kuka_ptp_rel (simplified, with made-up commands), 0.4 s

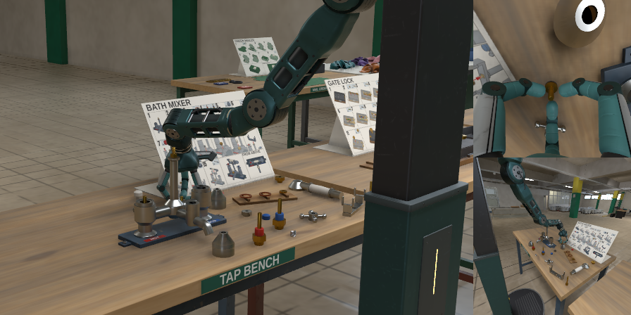R joints -15 30 53 -39 -67 -106, 566 62 881, 0 0 -100, -66 75 0, 24, tips 0 -20 136, 18 10 137, -17 10 136. Torso joints 825. Base. Camera -868 1291 1465, 69 -69 -24, -71 -71 1

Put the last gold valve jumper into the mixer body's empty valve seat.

GRIP(12.8)
SET_thumb({thumb_x 0.0, thumb_y 5.2, thumb_z 0.4})
SET_index({index_x -5.5, index_y -3.6, index_z 0.7})
SET_middle({middle_x 4.9, middle_y -3.1, middle_z 0.1})
